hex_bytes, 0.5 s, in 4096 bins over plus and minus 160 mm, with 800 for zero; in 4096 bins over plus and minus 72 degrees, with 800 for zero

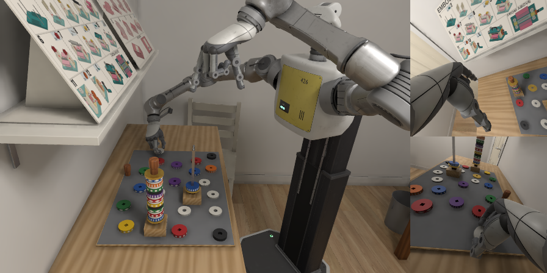R -183 679 1221, 34 94 -4, -25 4 -97, 21, tips 15 24 122, 17 73 124, 7 47 70, -11 45 62. L 37 178 654, 0 100 0, 92 0 40, 74, tips 9 10 133, 16 -112 134, 7 -47 80, -11 -43 71. Base. Camera 1569, 2 44 90, 100 -5 0

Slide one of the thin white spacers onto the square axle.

AF2A845EC800800800E858077F28117FC7EF8038007FF84E8007FF8478008008008008008004A6800800800800800800800800800800800800800800800
